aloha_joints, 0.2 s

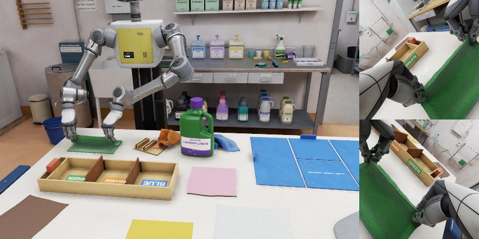R joints 19 32 -29 106 23 -71 25, 630 -231 64, -1 0 -100, 96 27 -1, 0, tips 17 42 136, 20 57 136, 6 55 136, -11 51 131. L joints 67 30 -96 97 25 -57 89, 637 -27 64, 0 0 -100, -95 32 0, 0, tips 17 -44 135, 25 -57 137, 6 -55 136, -11 -51 132. Torso joints 892. Base. Camera 1939 531 746, -91 -14 -40, -13 99 -4
[1.167, 0.518, -1.677, 1.685, 0.441, -1.000, 1.555, 0.00, 0.017, -0.044, 0.135, 0.025, -0.057, 0.137, 0.006, -0.055, 0.136, -0.011, -0.051, 0.132, 0.337, 0.552, -0.503, 1.854, 0.405, -1.237, 0.433, 0.00, 0.017, 0.042, 0.136, 0.020, 0.057, 0.136, 0.006, 0.055, 0.136, -0.011, 0.051, 0.131, 0.892, 0.000, 0.000, 0.000]

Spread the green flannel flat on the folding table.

[1.142, 0.484, -1.677, 1.581, 0.429, -0.937, 1.531, 0.00, 0.020, -0.069, 0.125, 0.022, -0.041, 0.130, 0.006, -0.049, 0.132, -0.011, -0.052, 0.132, 0.355, 0.530, -0.515, 1.758, 0.397, -1.166, 0.410, 0.00, 0.021, 0.069, 0.124, 0.021, 0.039, 0.129, 0.006, 0.047, 0.131, -0.011, 0.051, 0.131, 0.892, 0.000, 0.000, 0.000]
